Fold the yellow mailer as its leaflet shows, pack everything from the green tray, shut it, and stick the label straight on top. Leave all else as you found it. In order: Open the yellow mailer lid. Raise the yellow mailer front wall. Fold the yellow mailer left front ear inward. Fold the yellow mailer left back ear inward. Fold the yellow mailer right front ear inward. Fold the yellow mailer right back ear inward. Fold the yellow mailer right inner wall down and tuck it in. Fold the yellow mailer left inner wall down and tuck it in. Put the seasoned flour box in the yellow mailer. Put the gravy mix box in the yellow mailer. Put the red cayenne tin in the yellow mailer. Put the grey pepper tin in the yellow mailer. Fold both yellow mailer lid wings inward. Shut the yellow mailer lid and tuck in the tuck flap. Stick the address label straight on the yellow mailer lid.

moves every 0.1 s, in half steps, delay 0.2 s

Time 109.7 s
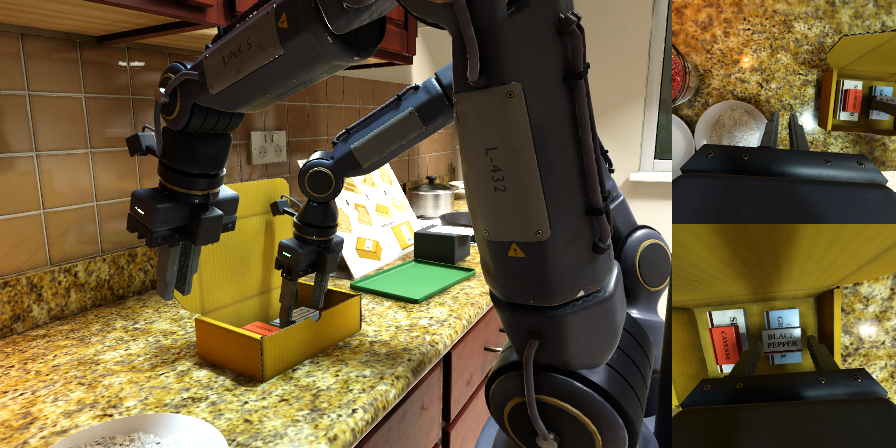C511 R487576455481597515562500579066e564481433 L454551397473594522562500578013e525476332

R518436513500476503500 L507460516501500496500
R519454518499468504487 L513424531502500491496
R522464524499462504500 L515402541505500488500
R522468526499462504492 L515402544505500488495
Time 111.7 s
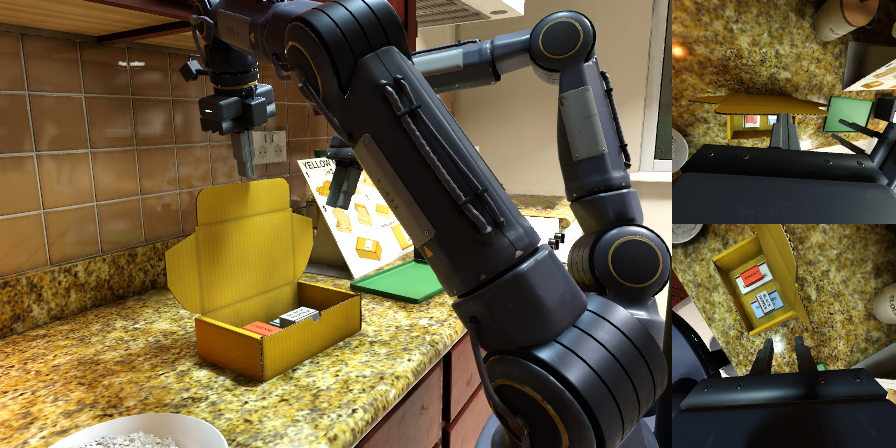C511 R502539482468592477446502584030e592476461 L468521456502595531560474576000e506487374

R462502523501462506500
R466502519501466506500
R480502512499478504500
R492500504
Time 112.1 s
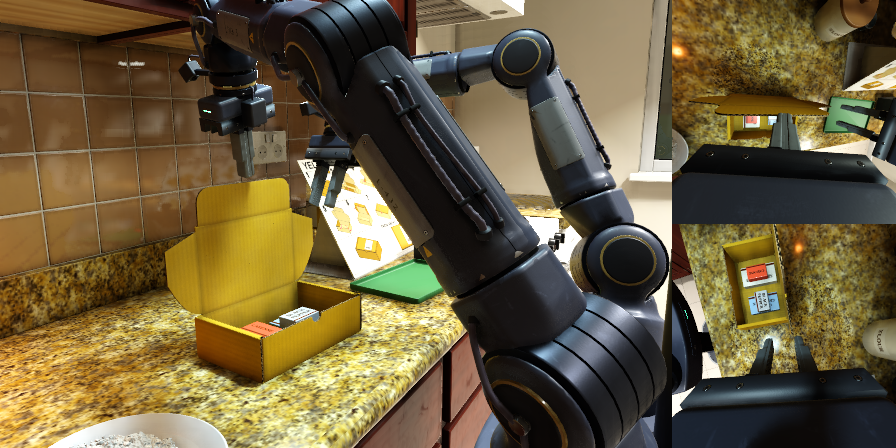C511 R494539488473591469425501567030e580481467 L467522456502595531560474576000e506487374

R501498498500498500500
hold
R501498498
hold
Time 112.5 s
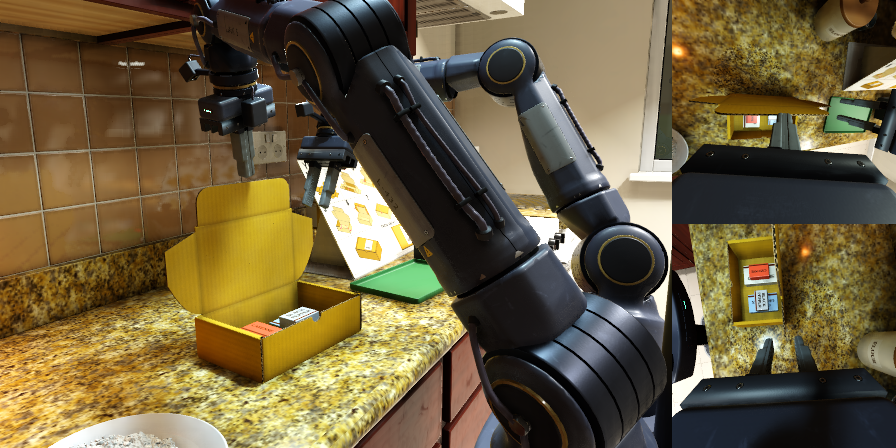C511 R492540489475591466421500561030e575484469 L467521456502595531560474576000e506487374

L496506502
L492514506500502500500
L492516506
L499510502
L507506495
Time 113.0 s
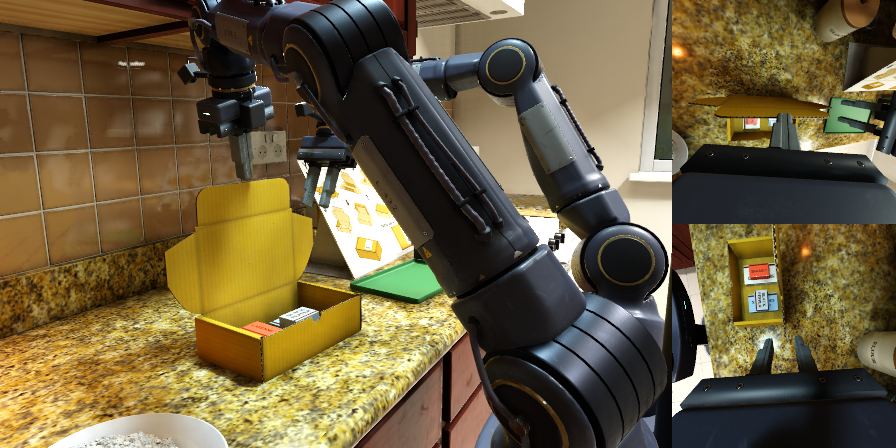C511 R492540489475591466421500561030e575484469 L466523457502595531560474576000e506488375

L510508491
L513510490
L515514489
L517516486
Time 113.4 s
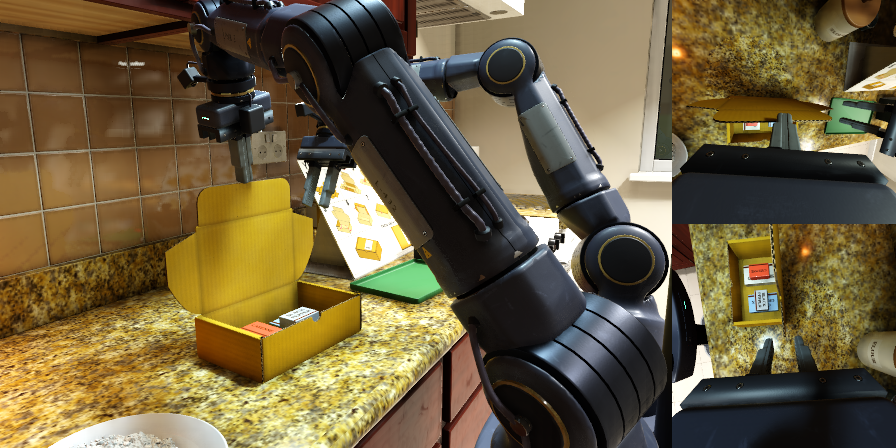C511 R492540489474591466421500561030e575484469 L467524457502595531560474575000e506487374

L523518482
L524522481493500502500
L524526481486500504500
L524532481484502507500
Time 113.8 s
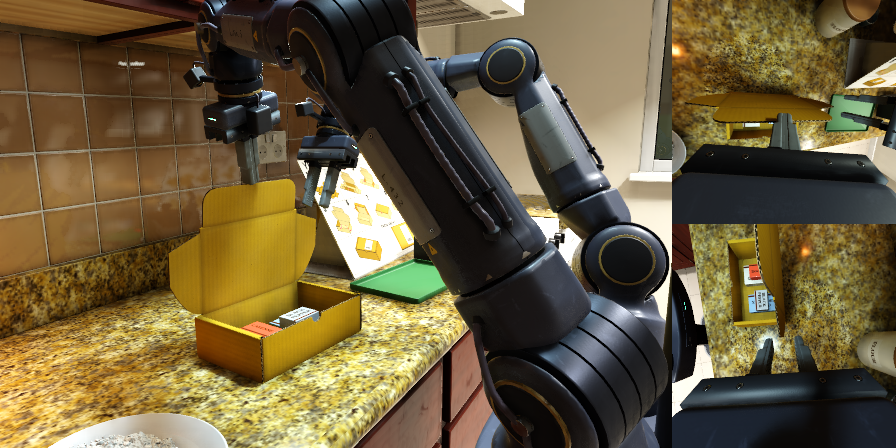C511 R492540489474591466421500561030e575484469 L470524454501595532560474575000e508484369

L523542482485502506500
L520554483485500506500
L517562486484500507500
L512554489485500508500
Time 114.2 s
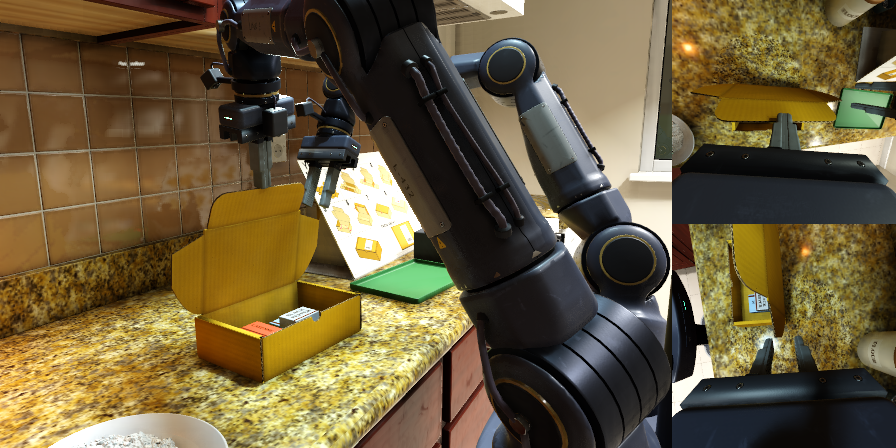C511 R492540489474591466421500561030e575484469 L475526450497597524562482577000e511482367

L509544492488500508500
L504538495488500508500
L501536498488500508500
L496532502
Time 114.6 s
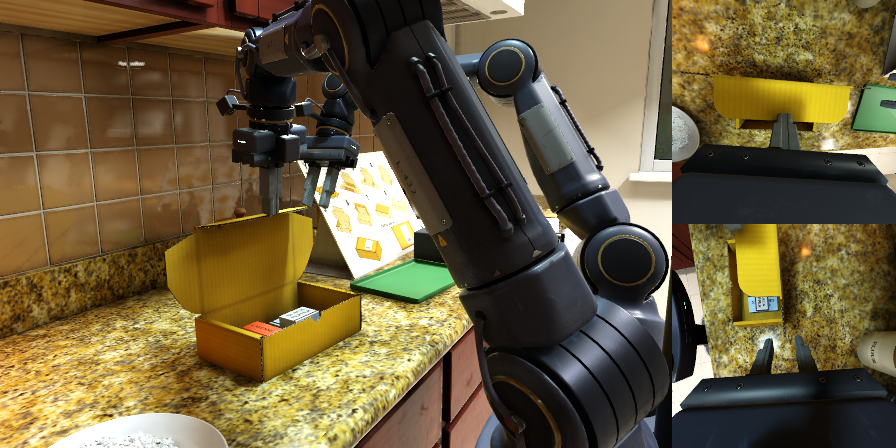C511 R492540489474591466421500561030e575484469 L477537449492599514562493578000e513481368

L495530503
L491526505
L489524507498500499500
L488520508
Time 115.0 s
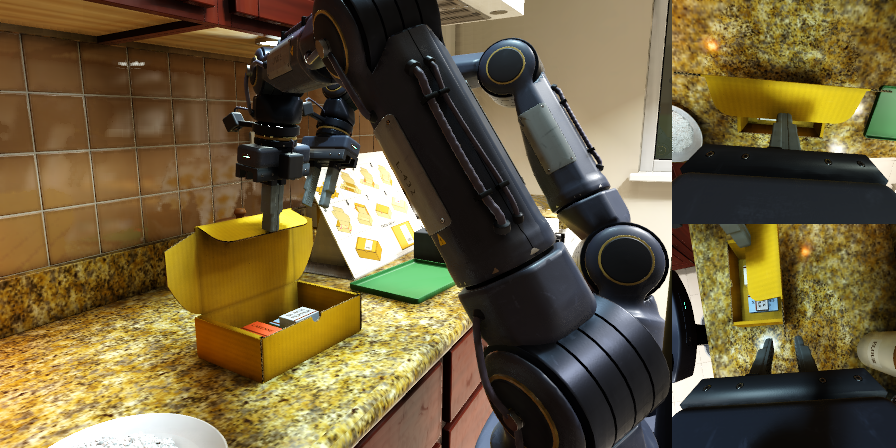C511 R492540489474591466421500561030e575484469 L477543449489599509562500578000e513482371

L489518507
L495512503
hold
hold
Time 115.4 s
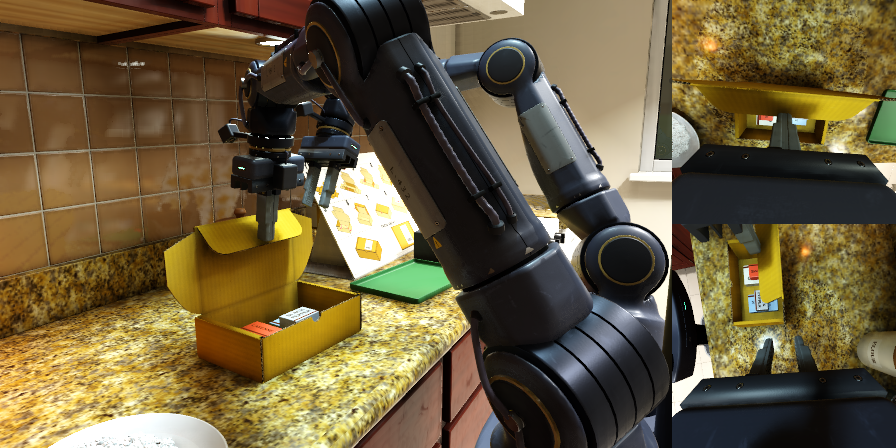C511 R492540489474591466421500561030e575484469 L474547451489599509562500578000e511484373

L521476471
L539450447500504500500
L531438440504514501500
L508448452506526499500
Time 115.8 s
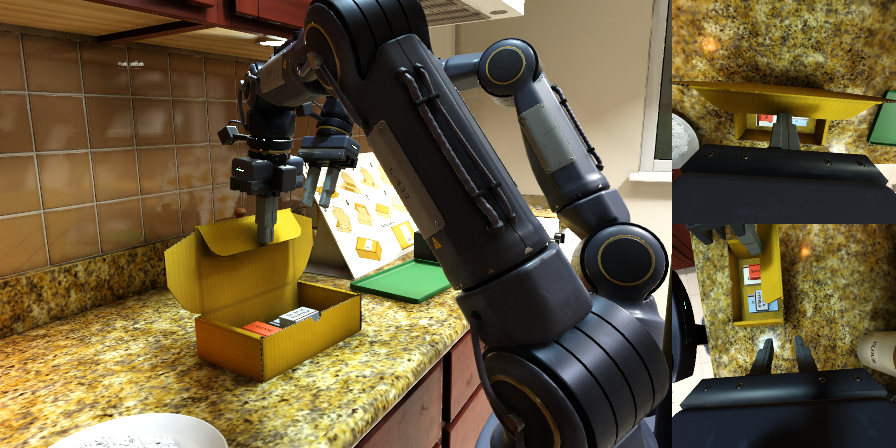C511 R492540489474591466421501561030e575484469 L475546450489599509562500578000e512483372

L488464461506534499500
L478476464507538501500
L472486461508540499500
L469490462508540499500
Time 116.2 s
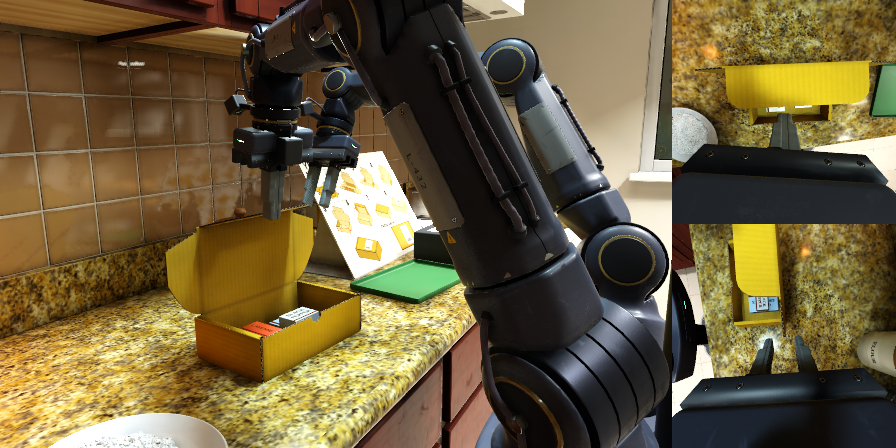C511 R492540489474591466421500561030e575484469 L478536440491599514574497568000e515479360

L467494462508540499500
L467496462509540502510
L467496462509540502508
L468494463508540499513
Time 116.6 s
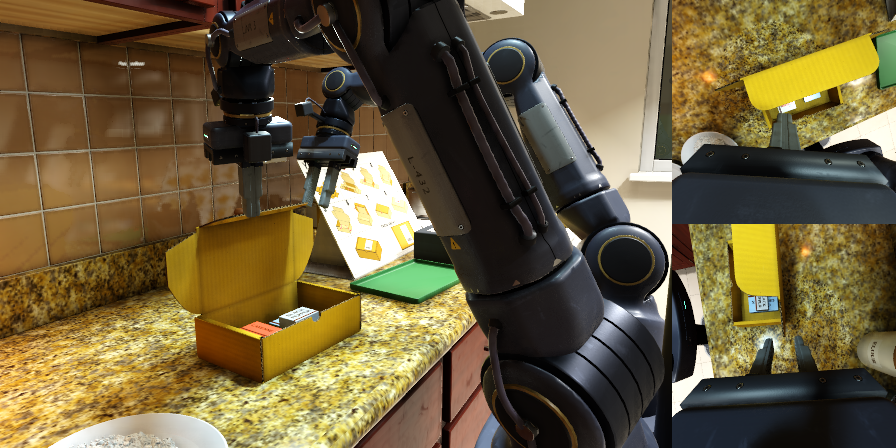C511 R492540489474591466421500561030e575484469 L472534432496598521590494544000e513479352

L468494463508540499500
L467496465510540501515
L467498465509540502500
L464498468507540501507
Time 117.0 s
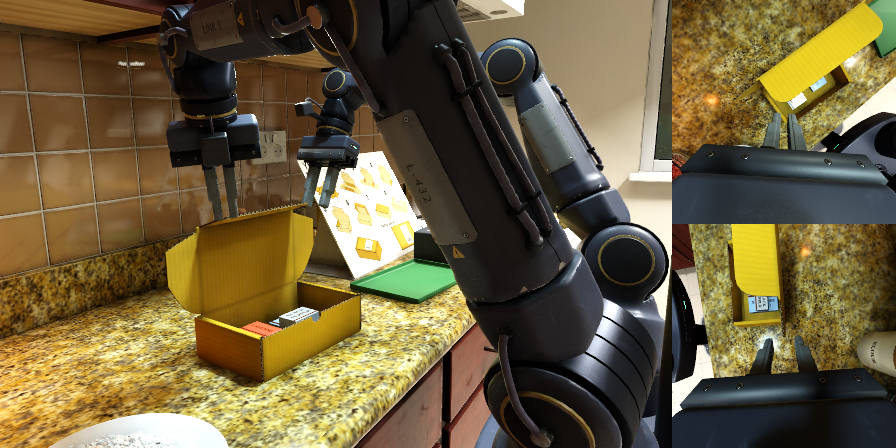C511 R492540489474591466421500561030e575484469 L464533425503596528598492516007e511480346

L464502481508540499500
L457510493508540499500
L458516507508540499500
L460518516507540501500
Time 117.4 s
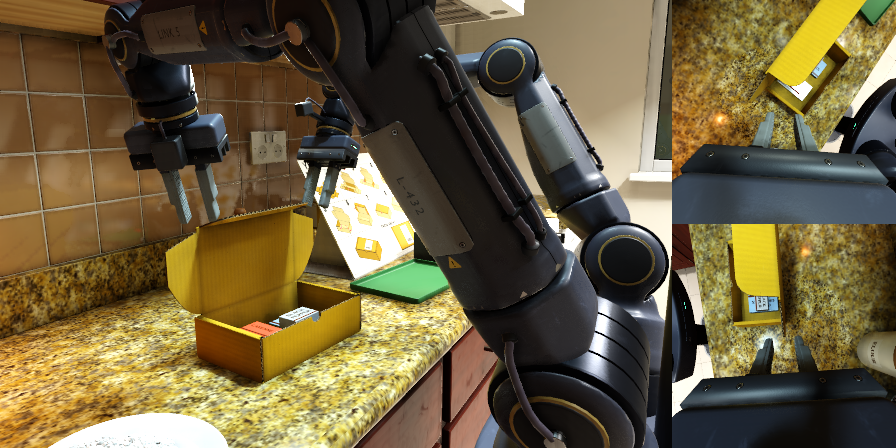C511 R492540489474591466421500561030e575484469 L457532419511594532599492487028e506483345

L462518521509540502500
L461518522509540502503
L462518521510540501500
L465516520508536499500
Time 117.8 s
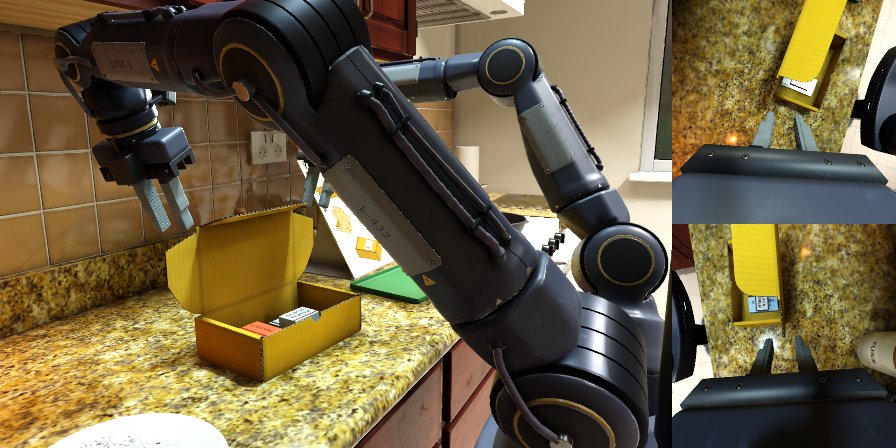C511 R492540489474591466421500561030e575484469 L448536421521592532591494459028e495491351

L479510513506524499500
hold
hold
L503498497
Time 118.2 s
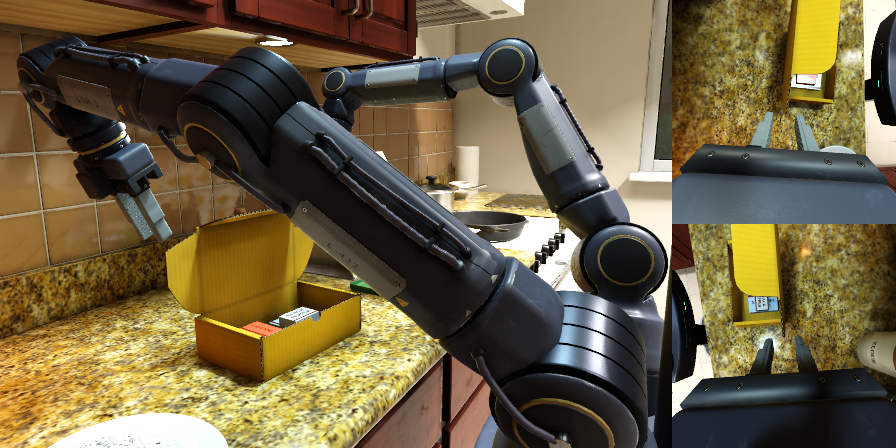C511 R492540489475591466421500561030e575484469 L441540425529590531578496438031e486502361

hold
hold
hold
hold
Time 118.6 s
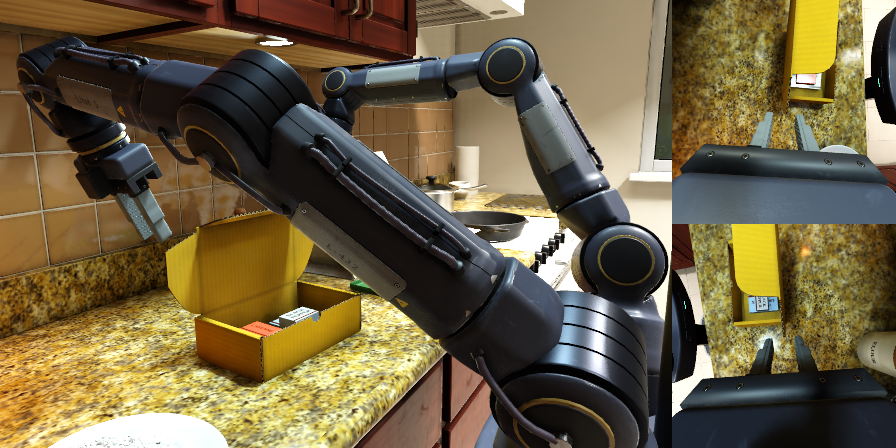C511 R492540489474591466421500561030e575484469 L441539425529590531578496438031e486502361

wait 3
L504498498
hold
hold
L503500500
R501502498500500500494 L504502501502500501493
R499516492500502500500 L510516503502500504500
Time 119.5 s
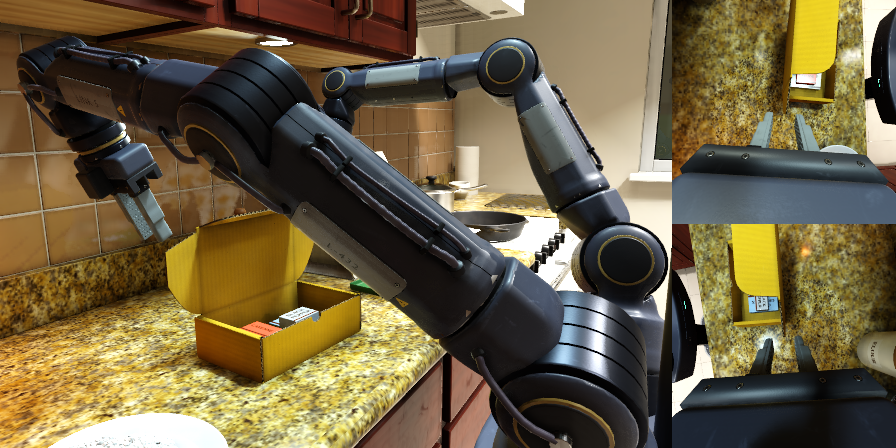C511 R492540489474591466421500561030e575484469 L441539425529590531578497438031e486501361

R494532485500502500484e494500492 L517532504503500505483
R491542480e489502491 L521542509
R490544481502500501479 L517544514502500501483
R492536488 L513534513
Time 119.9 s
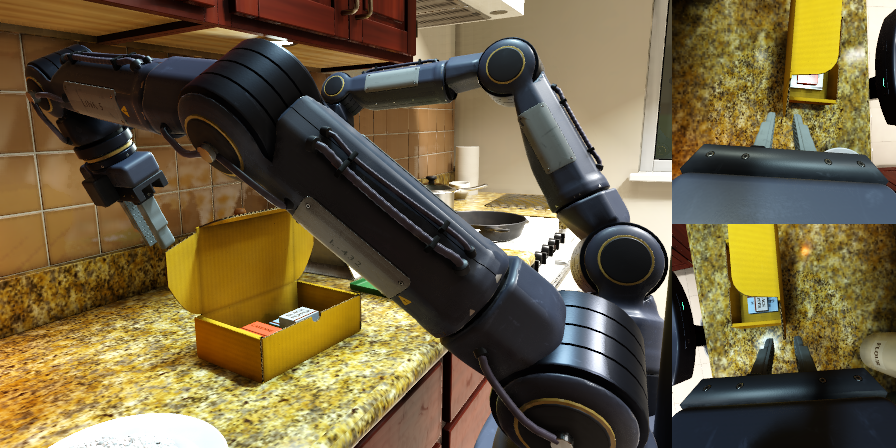C511 R491543487474591467422501562021e575483469 L442543426527591532578499438017e487499358

R495524491500500500500 L509524508
R495524491 L508524509
hold
hold
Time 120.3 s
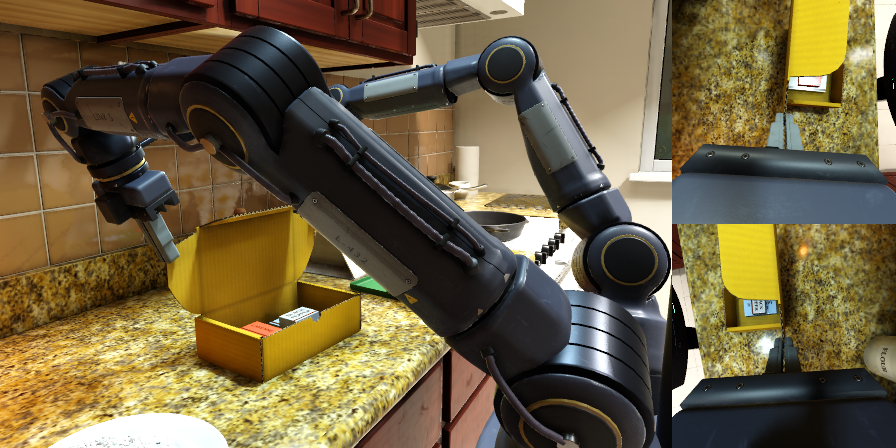C511 R490548485473591468422499562002e574483468 L444548427526591534579501438002e488498356

hold
hold
R495526491e503510521
Re510514535
Re511516537
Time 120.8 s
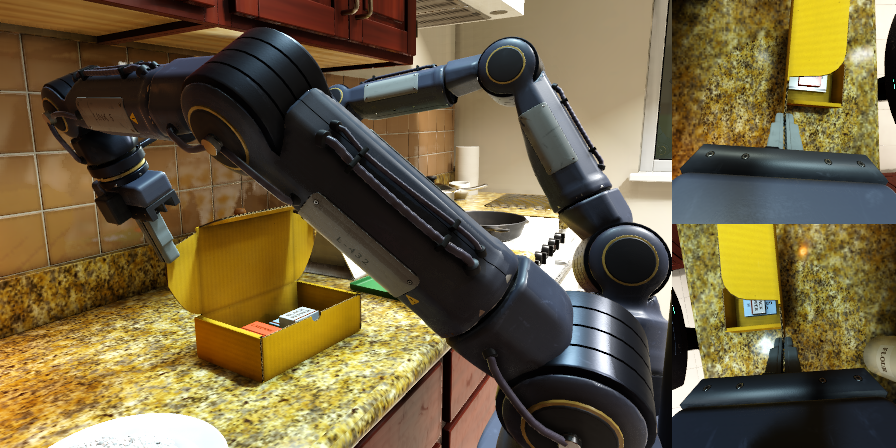C511 R490548485472591468422499563002e574484468 L444548427525591534579501438002e488499356

Re507516535
Re509518536
Re507520535
Re506524536
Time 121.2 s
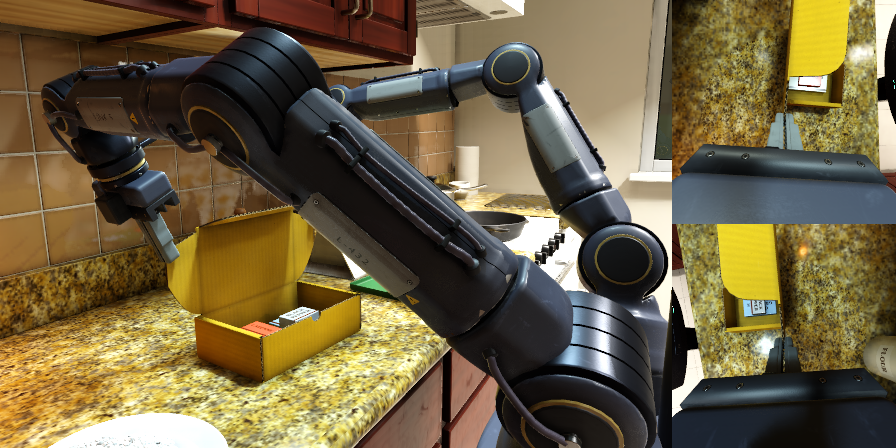C511 R490548485472591468422499563002e577486475 L444548427525591534579501438002e488499356

Re506526536
Re505528538
Re505528538
Re502530538
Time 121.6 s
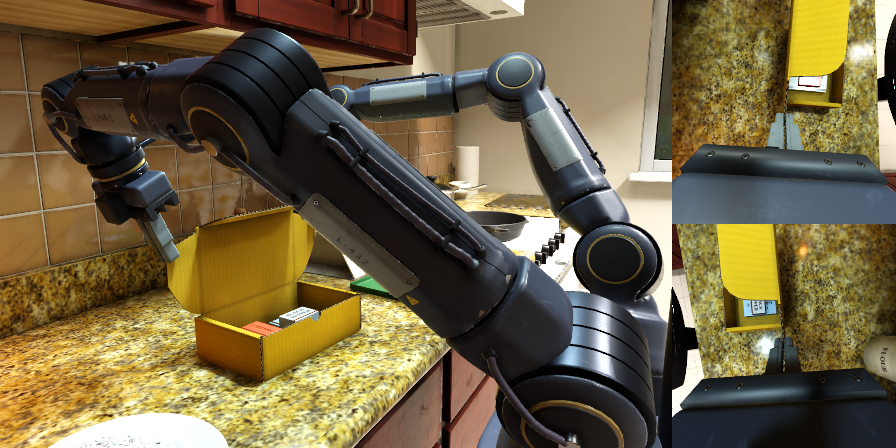C511 R490548485472591468422499563002e580489482 L444548427525590534579501438002e488499356

Re502532538
Re501536537
R496524489497504497500e506528531 L511524509498496499500
R502524486497520497500e515506513 L513524506498480499500
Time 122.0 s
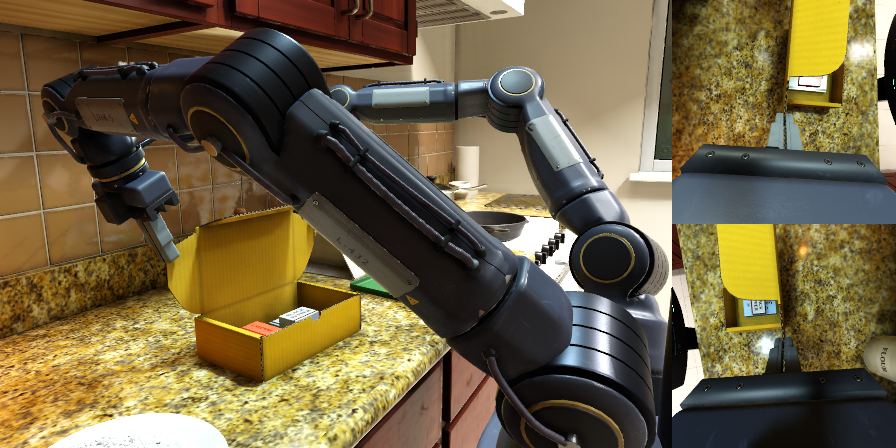C511 R490548485473591468422499563002e582494489 L444548427526590534579501438002e488499356

R505524481498534499500e526484493 L519524503498468499500
R507524480500538497500 L522524502497462497500
R507524480498538496500 L522522502498462496500
R505522478498540496500 L522522502498460496500
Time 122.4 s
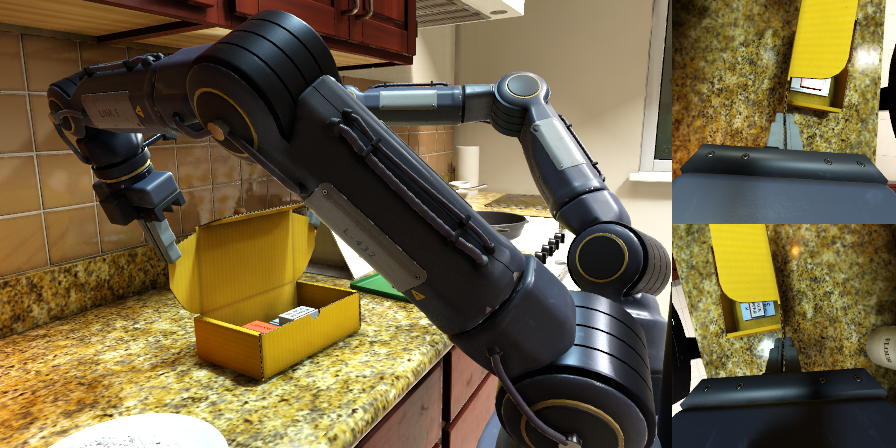C511 R491548485468590471431499572002e587495491 L445548427520590537586502449002e491495352

R505520478498538496500 L524520502498462496500
R505518478498538496500 L524518502497462495500
R505516478497538495500 L523516504497462495500
R505516478497538495500 L523514504495462496500
